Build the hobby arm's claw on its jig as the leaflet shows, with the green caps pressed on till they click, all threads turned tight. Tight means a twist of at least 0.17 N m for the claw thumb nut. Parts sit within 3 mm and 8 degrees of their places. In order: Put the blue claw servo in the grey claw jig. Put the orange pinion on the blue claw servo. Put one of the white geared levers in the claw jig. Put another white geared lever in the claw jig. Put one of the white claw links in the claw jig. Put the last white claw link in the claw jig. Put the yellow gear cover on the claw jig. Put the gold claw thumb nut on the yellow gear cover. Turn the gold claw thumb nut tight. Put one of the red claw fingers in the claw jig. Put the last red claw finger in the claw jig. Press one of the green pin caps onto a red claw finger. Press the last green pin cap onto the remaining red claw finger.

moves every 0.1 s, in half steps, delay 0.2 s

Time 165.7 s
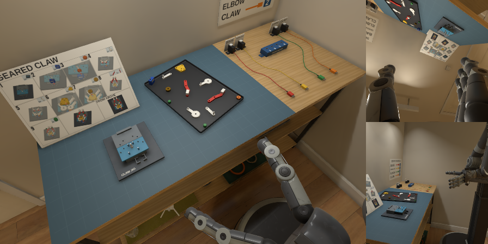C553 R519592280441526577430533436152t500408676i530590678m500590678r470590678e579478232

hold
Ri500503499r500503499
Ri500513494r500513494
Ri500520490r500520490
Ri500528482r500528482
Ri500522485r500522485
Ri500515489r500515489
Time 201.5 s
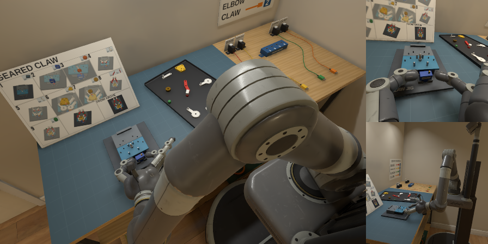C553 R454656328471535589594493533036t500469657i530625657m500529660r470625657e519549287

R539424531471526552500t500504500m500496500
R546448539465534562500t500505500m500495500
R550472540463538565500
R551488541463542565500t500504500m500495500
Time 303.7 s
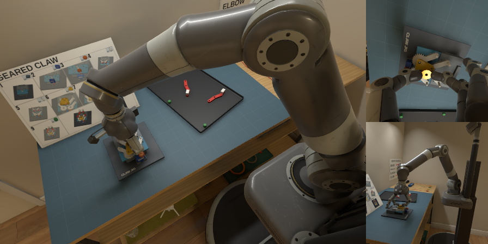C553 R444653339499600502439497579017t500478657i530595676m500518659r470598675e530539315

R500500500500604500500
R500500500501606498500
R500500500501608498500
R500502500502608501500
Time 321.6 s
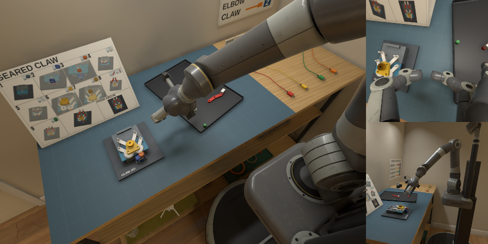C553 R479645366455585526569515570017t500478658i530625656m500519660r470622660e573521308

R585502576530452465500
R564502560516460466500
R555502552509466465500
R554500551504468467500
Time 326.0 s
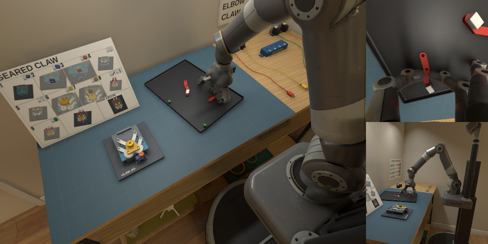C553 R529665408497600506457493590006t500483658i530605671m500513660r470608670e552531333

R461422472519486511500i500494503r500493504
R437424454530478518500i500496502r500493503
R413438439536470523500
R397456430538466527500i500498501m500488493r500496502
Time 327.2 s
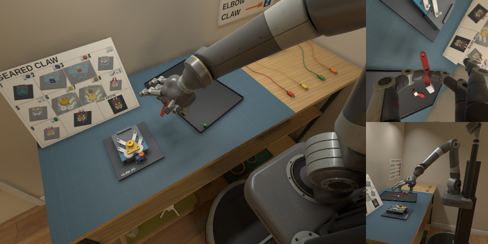C553 R472642373454584529425446537006t500483658i530596676m500513661r470596676e570521310

R390502435492466469500e400534504
R397500441490468465500e397544510
R410504452489472464500e393554514
R421514457487476466500e390564514
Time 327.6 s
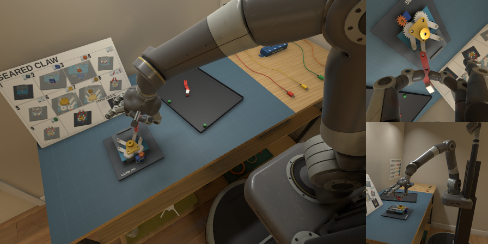C553 R448642357466593514408464516006t500483658i530596676m500513661r470595676e552526311

R436526464489480467500e399568516
R460534476493488478500e426556513
R481534492496496489500
R495522496498498496500
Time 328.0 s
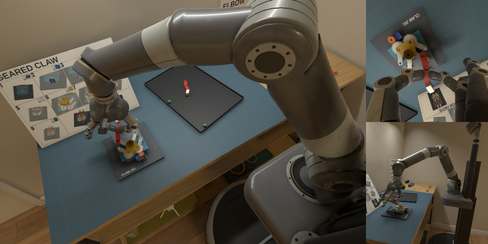C553 R432646347490599502401490502006t500483658i530596676m500513661r470595676e528540314

R500512500
R502504501499500502500
hold
hold
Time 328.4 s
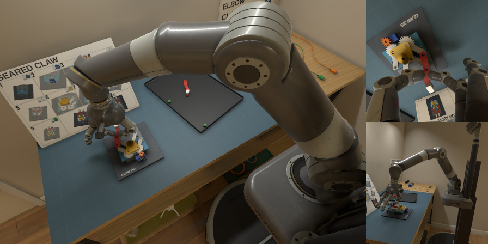C553 R431651347494600501400494500006t500483658i530596676m500513661r470595676e522546315

hold
hold
R500500500
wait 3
R500500500502502501500
R499504502
R500506500
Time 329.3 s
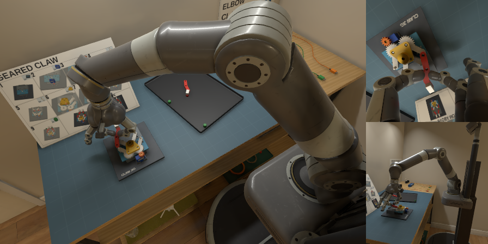C553 R431651347493600501400493501006t500483658i530596676m500513661r470595676e522545315

R502510501
R500510500
R500510500
R500510500
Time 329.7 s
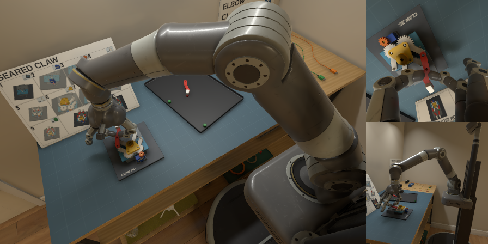C553 R431653347493600501400493501006t500483658i530596676m500513661r470595676e522546315

R500510500
R500510500
R500508500
R502504501
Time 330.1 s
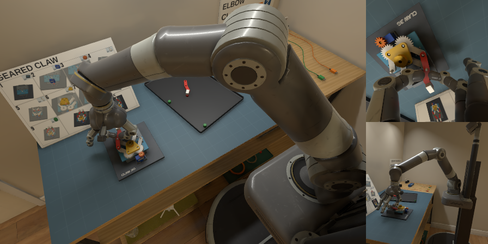C553 R430655347493600501400493501006t500483658i530596676m500513661r470595676e521546315

hold
hold
R500500500t500507496i500499500m500489494r500499500
R500498500t500503498m500495497
Rt500499500i500501500m500501500r500501500
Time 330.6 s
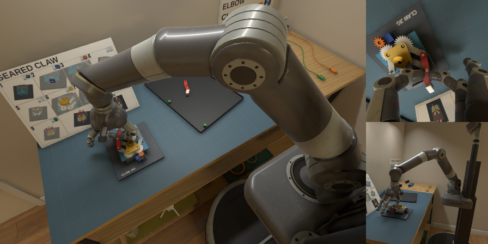C553 R431656347493600501400492501006t500483658i530596676m500513661r470595676e521547315

Rt500498500i500501500m500502500r500501500
Rt500496500m500503500
Rt500497500i500506497m500504500r500506497
Rt500499500i500516491r500516491
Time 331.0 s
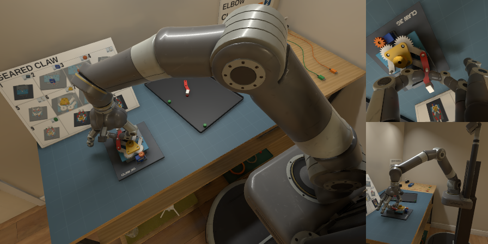C553 R431655347493600501400493501008t500482658i530596676m500514661r470596676e521547315

R500494500i500521487r500521487
R502484501502500501500t500498500i500519487m500504500r500520486
R505470504502500504500i500512491
R512460510504498511500i500509493r500509493
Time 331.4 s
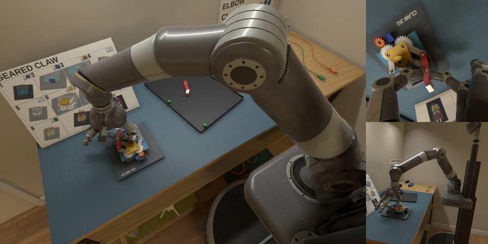C553 R430655347492600502400492501013t500480658i530612667m500517661r470612667e521546315

R531468532509496523500i500506495r500505496
R549480550514494536500r500503497
R565490566520492538500r500501499
R571498577527490536500i500501499r500502498
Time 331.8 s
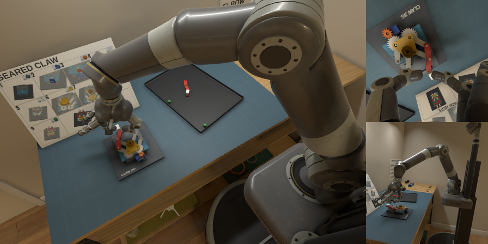C553 R435648352479598506402479498018t500479658i530624658m500520661r470624658e530539315

R575502582528490529500r500503497
R578502587527492521500r500504496
R578502590525494508500
R575500591521494497500r500505496
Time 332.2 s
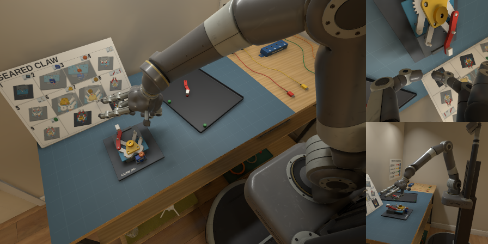C553 R450647369454586522411457485019t500478658i530624658m500520661r470622660e549528317

R575500591518492489500i500502498r500503497
R575500591513494485500r500503497
R574500592507494480500r500501499
R573498594498492472500
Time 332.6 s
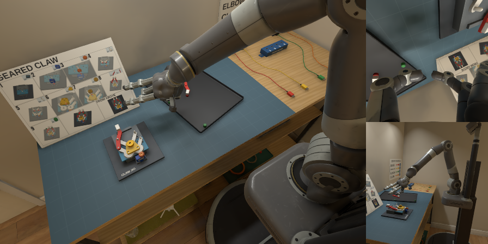C553 R467647390455584532411463473019t500478658i530623658m500520661r470624658e558526322

R568500590486490467500e485518548
R562500584476490466500e472528560
R556508579469490466500
R551524573463492466500
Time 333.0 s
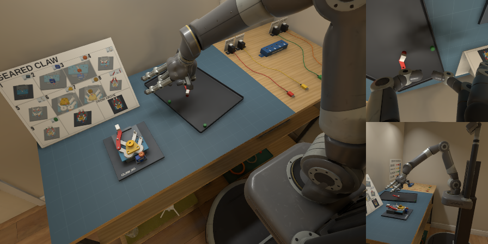C553 R483647410472593525407480468019t500478658i530623659m500520661r470625657e559528330

R537540552467494474500
R519550530479496485500
R508544512490498494500
R502528504
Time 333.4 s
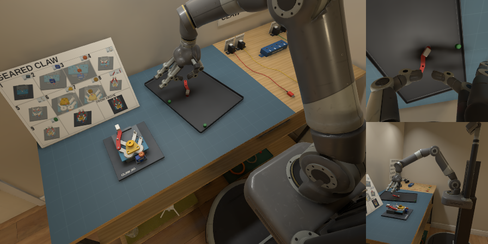C553 R493653423492600500407492465019t500478658i530623659m500520661r470625657e551539349

R500514500
hold
hold
hold
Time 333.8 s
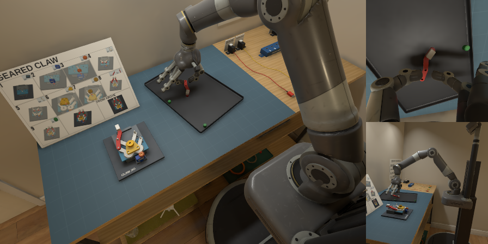C553 R494659424493600497407493465019t500478658i530623659m500520661r470625657e548544354

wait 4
R500506500
R501514498
R501528498
R501534498t500504500i500502498m500495500
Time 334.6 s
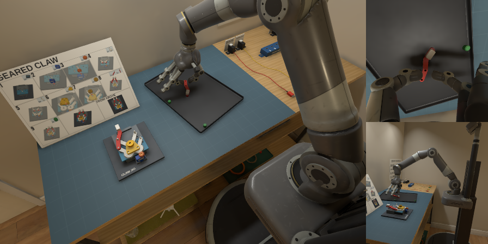C553 R494660424493600497407493465019t500478658i530623659m500520661r470625657e548544354

R502528501t500505500m500494500
R502518501
R500508500t500504500m500494499
Rt500503500m500494499
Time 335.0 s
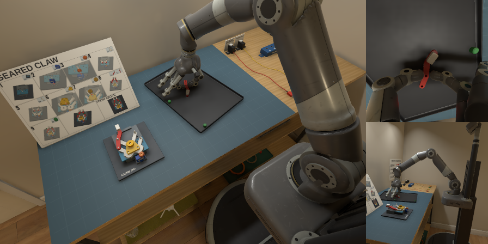C553 R494666424493600497407493465011t500481658i530622659m500516661r470625657e547546356

Rt500500499
Rt500501498i500502498m500497498r500498502
Rt500502498i500499500m500496497r500495505
Rt500504498i500498502m500495497r500494505
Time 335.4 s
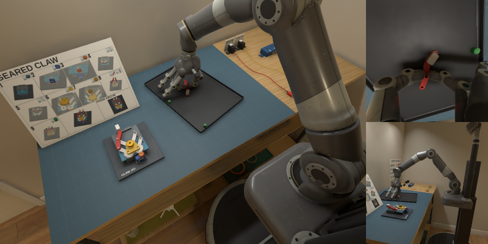C553 R494667424493600497407493464007t500483658i530622660m500512661r470625657e547546356

Rt500505498i500497502m500494497r500494505
Ri500498501m500493497r500494504
Ri500498502m500492496r500493506
Rt500506497i500499500r500492506
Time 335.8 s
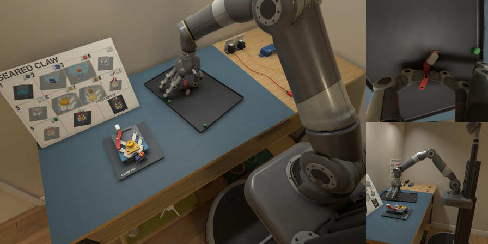C553 R494667424493600497407493465006t500483658i530616664m500513660r470619662e547546356

Ri500500499m500490495r500492505
Rt500507497i500498501r500495503
R500498500t500507496i500492505m500489494r500495503
R500490500t500508496i500492505m500488494r500492504
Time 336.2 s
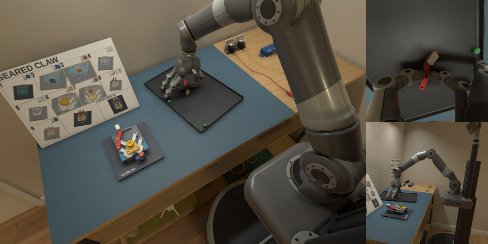C553 R494667424493600497407493465006t500483658i530612667m500513660r470609669e547546356

R500478500i500492505r500492505
R498454496504504501500i500492505r500493504
R493434489509510505500i500492504m500487493r500493503
R483426470521526515500i500494503r500496502
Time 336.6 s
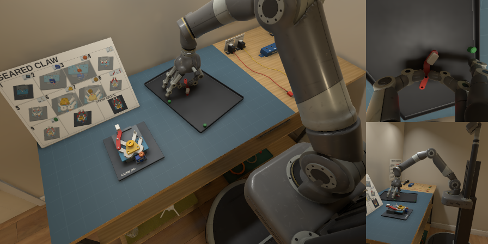C553 R494663424493600498407493465006t500483658i530604672m500513661r470602673e547545355

R474434454529542525500r500497501
R467456443527550533500i500497501m500488493r500498501
R464480440520552538500
R463494439512554542500
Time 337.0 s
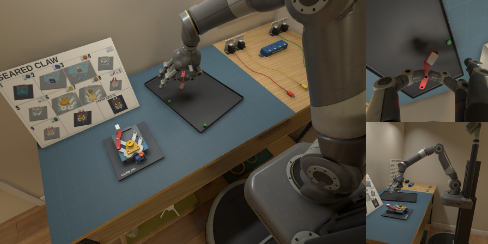C553 R489648417480596518402483486006t500483658i530598675m500512661r470597676e554533340

R453498431499558547500
R450502426487560546500
R449502427475560539500
R447500426466558534500
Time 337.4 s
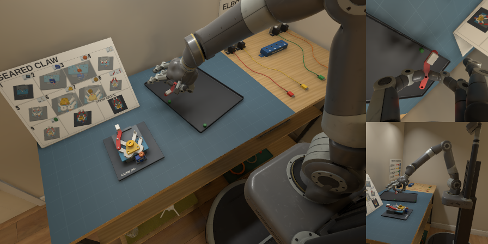C553 R479646403462586535417452527006t500483658i530595676m500512661r470595676e559526324

R446500428461558530500
R448500429460558529500
R445500426458556527500
R451500432459552520500
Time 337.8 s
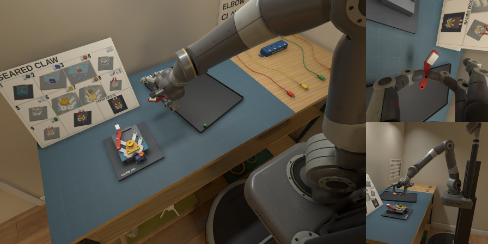C553 R467647386456584532453448572006t500483658i530595676m500512661r470595676e557525317

R457498442464546509500
R462498452467542498500
R461500453468542491500
R456500450466548481500e435530471
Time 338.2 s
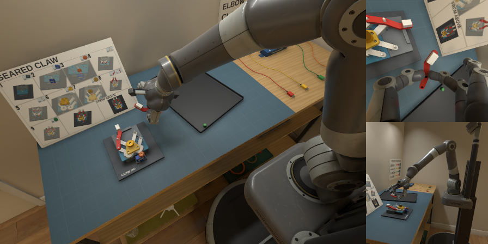C553 R457647372457587524492470595006t500483658i530595676m500512661r470595676e552526310

R453498447465552473500e430538490
R458502451472550465500e422546505
R461508459478546461500e415556517
R469512468487534466500e426554519
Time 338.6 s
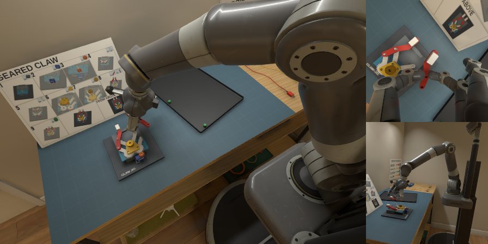C553 R448647360479597513527493596006t500483658i530595676m500512661r470595676e539533304

R483518483493518478500
R495514493496508489500
R500508500
hold
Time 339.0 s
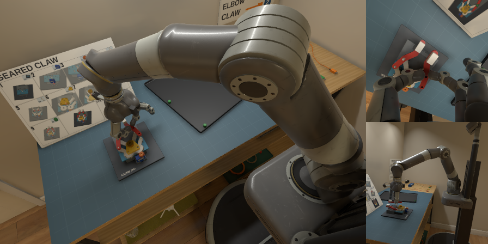C553 R443650354503600507546493588006t500483658i530595676m500512661r470595676e523543306

hold
R500500500
hold
hold
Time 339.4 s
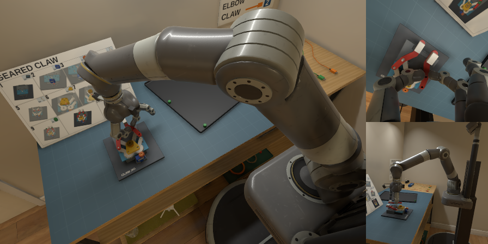C553 R443650354504600506547493588006t500483658i530595676m500512661r470595676e522545307

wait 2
R502500501499502502500
R500504503496502502500
R500506503495500503500
R499508502495498503500
R501508498
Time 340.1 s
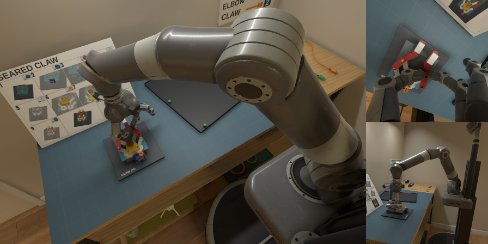C553 R443651354503600505547494588006t500483658i530595676m500512661r470595676e522545307

R500510500
R500512500
R502510501
R502510501
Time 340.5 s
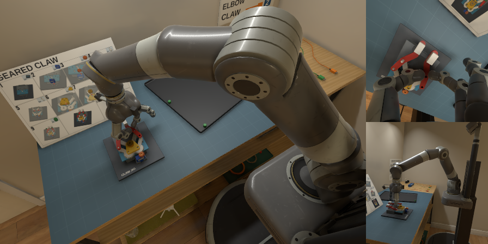C553 R443653354502600503547497588006t500483658i530595676m500512661r470595676e522545309

R500510500
R500508500
R500504500
hold
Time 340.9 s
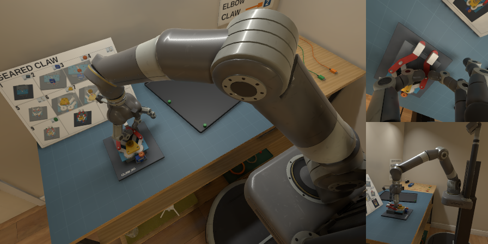C553 R443655354502600503547497588006t500483658i530595676m500512661r470595676e521546309

hold
Rt500506497m500491496
R500500500t500502499m500497499
Rt500499500m500501500
Rt500497500m500503500
Rt500496500m500504500
Rt500497500i500504498m500505500r500504498
Rt500499500i500515492m500503500r500516491
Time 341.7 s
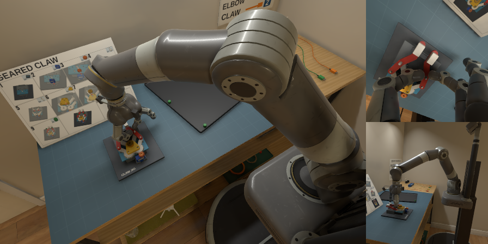C553 R443656354502600503547497588009t500482658i530595676m500514661r470595676e521546309

R500496500i500517491r500517491
R500488500i500516490m500500499r500516490
R503476503502502501500t500498499i500516489m500503499r500515489
R506464505503506505500i500513490r500512490
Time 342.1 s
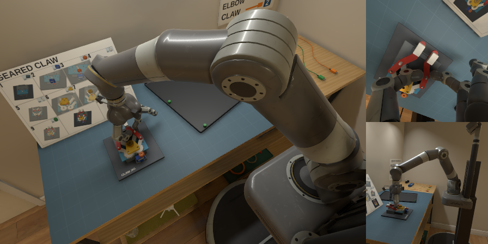C553 R443655354502600503547497588014t500480658i530609669m500517661r470610669e521546309

R514462515503520515500t500498500r500510492
R523472528504536527500t500499500i500504497m500501500
R535486543504552535500i500503497
R542496552503566542500
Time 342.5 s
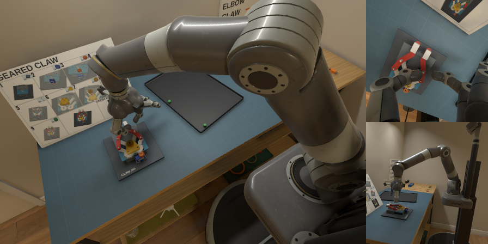C553 R445648357493600505557500582018t500478658i530622660m500520660r470623658e526541308

R547500559499574541500
R549500563493576536500
R548500564488576526500
R545500565483574514500
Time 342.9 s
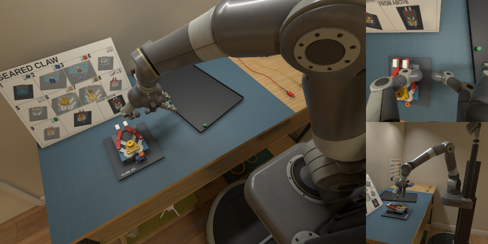C553 R454647369469594515587522544018t500478658i530625657m500520660r470625657e540531307

R540500563474572499500
R536500562467570483500
R535500561465568473500e423550526
R533500560466568469500
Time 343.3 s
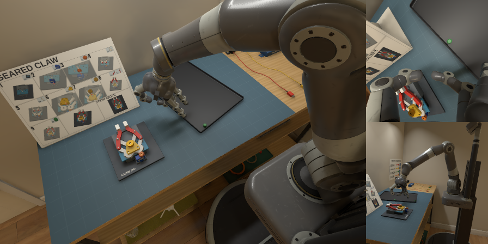C553 R463647383473595517594530485018t500478658i530625657m500520660r470625657e541531307

R534504558468566470500
R530518552475558476500
R526532543486550483500
R519544527493532489500
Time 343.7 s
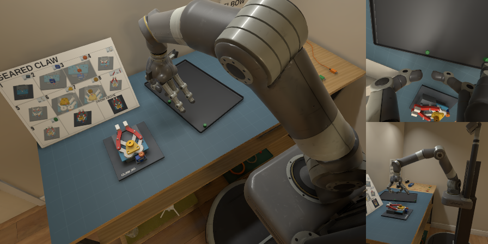C553 R471647396499600500576501435018t500478658i530625657m500520660r470625657e524544316

R510548513497514497500
R503536505500506500500
R502518501
hold
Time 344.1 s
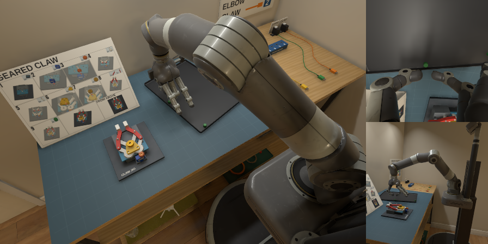C553 R475657401504600494560493420018t500478658i530625657m500520660r470625657e516554323

R500502500
hold
R500500500
hold
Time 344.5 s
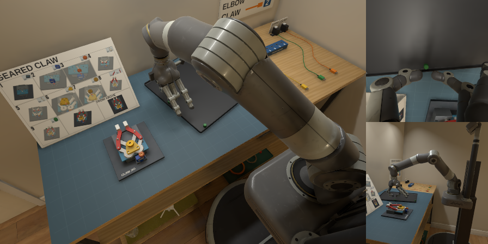C553 R475658401504600494560493420018t500478658i530625657m500520660r470625657e515555323

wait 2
R501506498
R501514498
R501526498
R501532498t500504500m500496500
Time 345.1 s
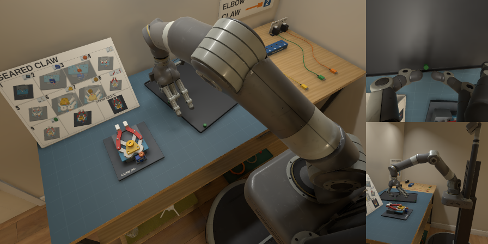C553 R475659401504600494560493420018t500478658i530625657m500520660r470625657e515555323

R500528500t500505500m500495500
R500518500
R500508500t500504500m500495500
R500502500t500503500m500495500
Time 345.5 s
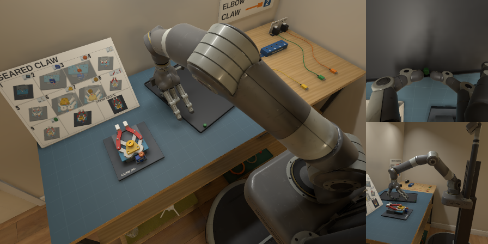C553 R475665401504600494560493420012t500481658i530625657m500517660r470625657e513557324

Rt500503500m500495500
Rt500501500m500499500
Rt500501499i500498502m500496498r500498501
Rt500504497i500493506m500492495r500493506
Rt500506496m500488493r500493506
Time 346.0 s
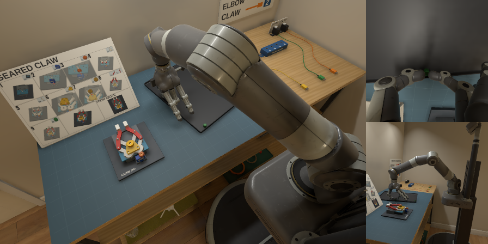C553 R475666401504600494560493420006t500484658i530625657m500513661r470625657e513557324

Ri500492506m500489493r500492506
Rt500507496i500492506m500488493r500492506
Ri500492506r500492506
Ri500492505r500492505
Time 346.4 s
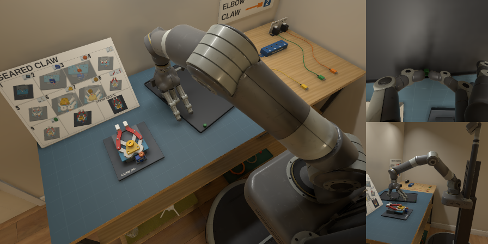C553 R475666401504600494560493420006t500484658i530617663m500513660r470616664e513557324

Ri500492505r500492505
R500498500i500492505r500492505
R500490500i500492505r500492505
R500478500500498500500i500492505r500492505
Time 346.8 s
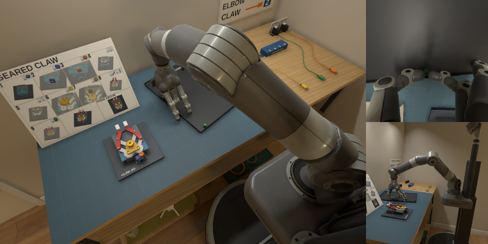C553 R475666401504600494560493420006t500484658i530607669m500513660r470607670e513557324

R498454496500496500500i500493504r500494503
R495434488500494500500
R485426471503486503500
R474432454506476505500r500498501
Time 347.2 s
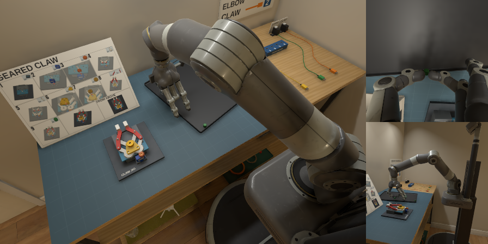C553 R474658400504600495562493422006t500483658i530599675m500513660r470598675e514555323

R462454436508466509500
R456478425512460513500
R455494420515458516500
R455498420516456519500
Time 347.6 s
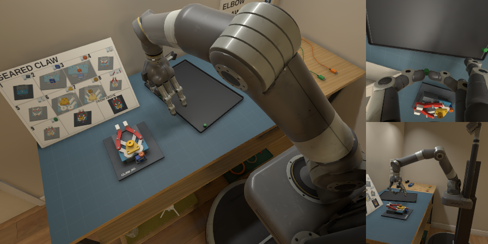C553 R468646389498600501577502436006t500483658i530598676m500513660r470596676e522545314

R454500421513456516500
R454500421511458509500
R451500422504458495500
R451500424499458483500
